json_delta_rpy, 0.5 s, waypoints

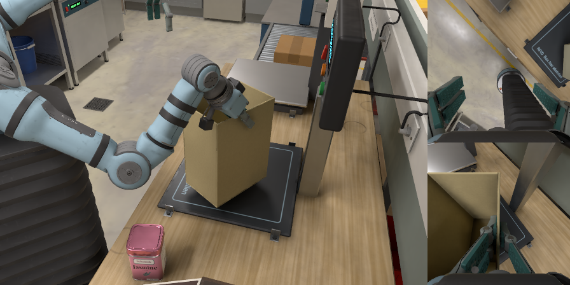R 562 -305 276, 62 13 -77, 22 -98 1, 3. L 553 211 364, 0 0 -100, 0 -100 0, 120. Camera 113 -927 775, 40 70 -60, 87 -49 1

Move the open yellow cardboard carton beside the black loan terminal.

{"right": {"position": {"x": 39.9, "y": 119.3, "z": -3.9}, "rotation": {"roll": 0.7, "pitch": -0.6, "yaw": 18.4}, "grip": 0.00}, "left": {"position": {"x": -0.3, "y": 0.4, "z": 0.0}, "rotation": {"roll": -0.1, "pitch": 0.0, "yaw": 0.0}}}
